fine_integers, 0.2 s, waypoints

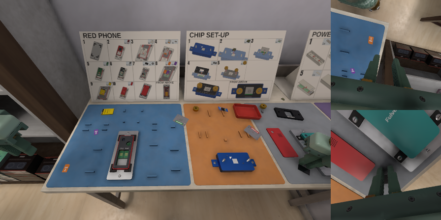R 338 -462 13, 6 -4 -100, -59 -81 0, 10. L 330 378 117, -1 0 -100, -2 100 0, 28. Base. Head 0 48. Camera 174 0 450, 67 0 -74, 0 -100 0
33794,-46209,1267,29690,-9710,1006,971,33048,37836,11694,306,-31341,49,2758,0,0,0,19,8324

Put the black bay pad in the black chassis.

33524,-45825,1129,30135,-8558,919,976,33053,37836,11688,307,-31340,48,2758,-9,22,3,29,8324
